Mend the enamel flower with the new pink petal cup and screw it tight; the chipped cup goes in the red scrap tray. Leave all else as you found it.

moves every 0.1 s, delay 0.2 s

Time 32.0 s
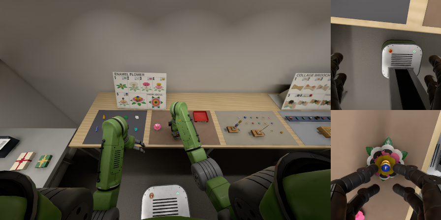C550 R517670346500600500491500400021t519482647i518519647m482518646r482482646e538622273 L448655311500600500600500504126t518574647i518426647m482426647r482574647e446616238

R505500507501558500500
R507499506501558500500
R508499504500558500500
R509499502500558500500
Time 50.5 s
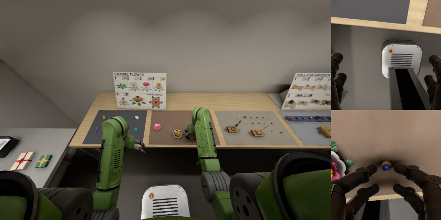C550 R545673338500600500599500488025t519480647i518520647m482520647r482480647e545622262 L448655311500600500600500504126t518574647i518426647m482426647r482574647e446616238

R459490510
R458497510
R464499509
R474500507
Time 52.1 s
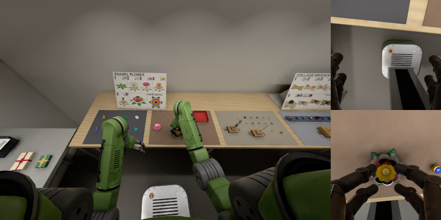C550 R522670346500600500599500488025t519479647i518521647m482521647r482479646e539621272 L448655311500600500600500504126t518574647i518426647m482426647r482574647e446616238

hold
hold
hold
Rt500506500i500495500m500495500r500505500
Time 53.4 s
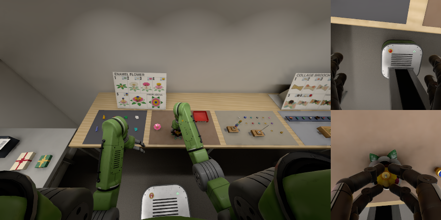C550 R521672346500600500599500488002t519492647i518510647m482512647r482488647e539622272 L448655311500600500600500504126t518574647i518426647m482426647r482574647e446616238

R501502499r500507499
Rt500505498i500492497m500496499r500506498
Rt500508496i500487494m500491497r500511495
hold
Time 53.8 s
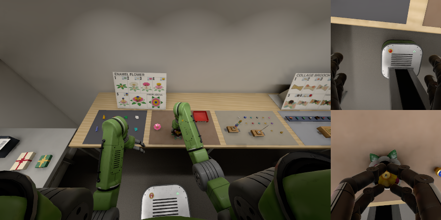C550 R521671346500600501599500488000t519494648i518509648m482514646r482490648e539622272 L448655311500600500600500504126t518574647i518426647m482426647r482574647e446616238

R501500499
R500496499t499507497
R500492499
R500488499
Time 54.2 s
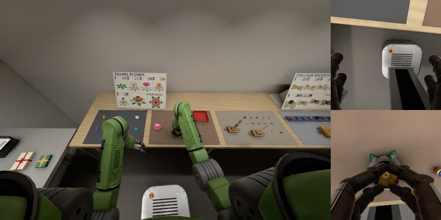C550 R522671346500600500599500488000t520496647i518509648m482513646r482489648e539621272 L448655311500600500600500504126t518574647i518426647m482426647r482574647e446616238

R501487499
R500489498
R500492499
hold
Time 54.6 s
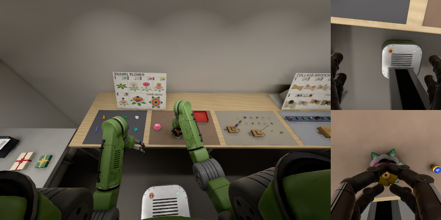C550 R522667346500600500599500488000t519496647i518509648m482513646r482489648e539619272 L448655311500600500600500504126t518574647i518426647m482426647r482574647e446616238

hold
hold
hold
R503499503
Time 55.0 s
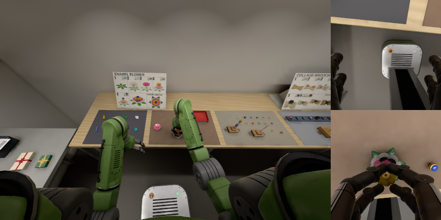C550 R522666346500600500599500488000t519496647i518509648m482513646r482489648e539619272 L448655311500600500600500504126t518574647i518426647m482426647r482574647e446616238

R507499509
R513499517
R517500524
R522501531
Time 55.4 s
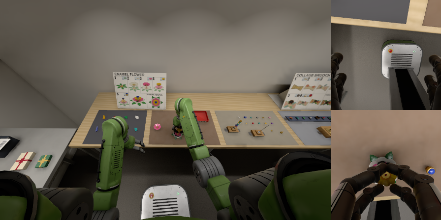C550 R524665349500600500599500488000t519496647i518509648m482513646r482489648e539618274 L448655311500600500600500504126t518574647i518426647m482426647r482574647e446616238

R525502535
R522508529
R516514521
R508516510501500500500
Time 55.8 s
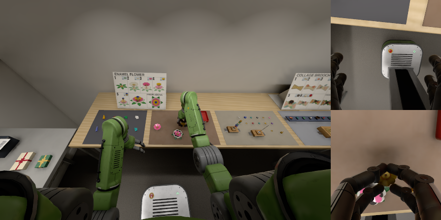C550 R534667363500600499599500488000t519496647i518509648m482513646r482489648e541616287 L448655311500600500600500504126t518574647i518426647m482426647r482574647e446616237

R503514502
R500510498
R500506498
R500503499
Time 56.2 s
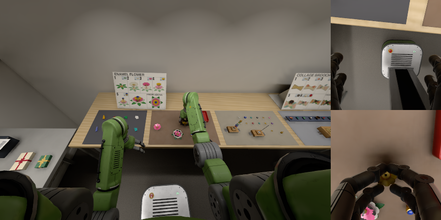C550 R537673366500600500599500488000t519496647i518509648m482513646r482489648e542617289 L448655311500600500600500504126t518574647i518426647m482426647r482574647e446616237

hold
R500500499
hold
Ri500488495m500492497
Rt499502498i500493496m500495498r500507496
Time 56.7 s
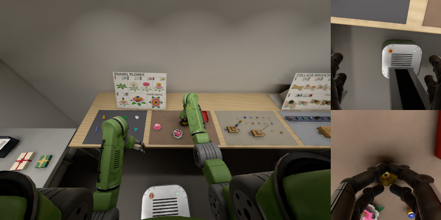C550 R537674366500600500599500488000t519496647i518509648m482513646r482489648e542618289 L448655311500600500600500504126t518574647i518426647m482426647r482574647e446616237

Rt499492499i500503498m500501499r500499498
Rt499486500i500509499m500505500r500493499
Rt499486501i500511500m500506501r500493500
Ri500509500r500493500
Rt500498500i500504500r500497500
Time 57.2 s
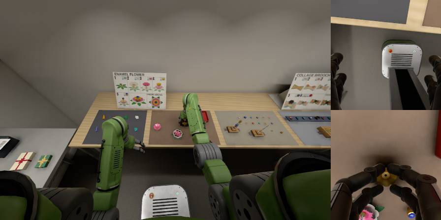C550 R537675366500600500599500488006t519489646i518511646m482514646r482487646e542618289 L448655311500600500600500504126t518574647i518426647m482426647r482574647e446616237

Ri500501500
R500498499t500498500i500502500m500502500r500497500
R500494499t500492500i500508500m500508500r500492500
R499488498t500488500i500512500m500512500r500488500
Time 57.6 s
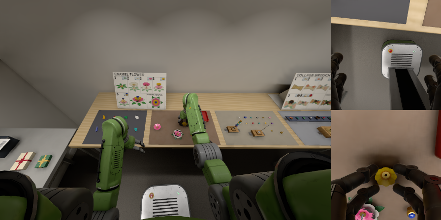C550 R537675366500600500599500488022t518481647i518519647m482519647r482481646e542618289 L448655311500600500600500504126t518574647i518426647m482426647r482574647e446616237

R495482493
R490478485
R482483473i500502500
R476492464
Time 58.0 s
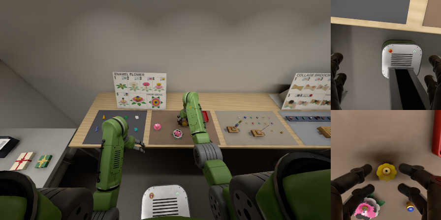C550 R536670365500600500599500488042t518471647i518529647m482529647r482471646e542617288 L448655311500600500600500504126t518574647i518426647m482426647r482574647e446616237

R475498463
R479500468
R485501477
R490501486
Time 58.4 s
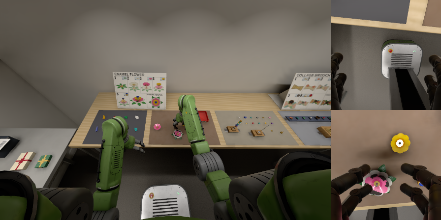C550 R526665352500600501599500488046t518469647i518531647m482531647r482469646e540618277 L448655311500600500600500504126t518574647i518426647m482426647r482574647e446616238

R495500493
hold
hold
hold
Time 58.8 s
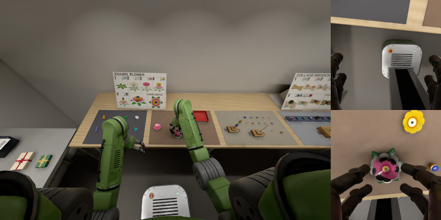C550 R521666346500600500599500488046t518469647i518531647m482531647r482469646e539619272 L448655311500600500600500504126t518574647i518426647m482426647r482574647e446616238

R500505499
R500511499
R500514499
R500514499
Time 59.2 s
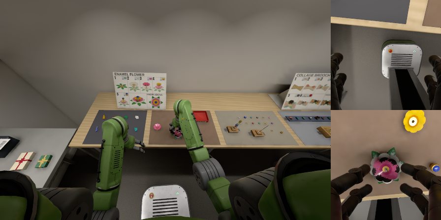C550 R521667346500600500599500488046t518469647i518531647m482531647r482469646e539619272 L448655311500600500600500504126t518574647i518426647m482426647r482574647e446616238

R501511499
R501506499
R500502499
hold
